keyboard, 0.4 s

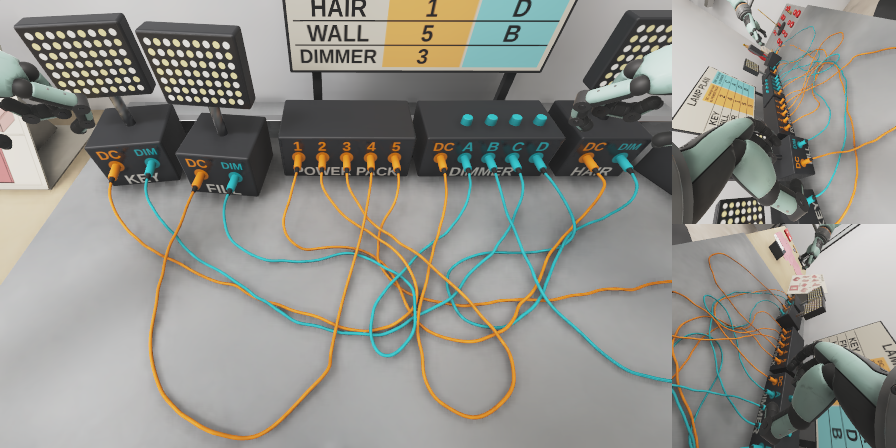R 267 192 253, 9 97 23, -94 0 35, 32, tips 13 8 92, 13 70 92, 5 37 62. L -275 194 252, -9 97 24, -94 0 -34, 32, tips 13 -8 92, 13 -70 93, 5 -36 62. Base. Head 0 34. Camera 1203, 0 79 61, 100 0 0

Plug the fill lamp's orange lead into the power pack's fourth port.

R> d1 r1 s1
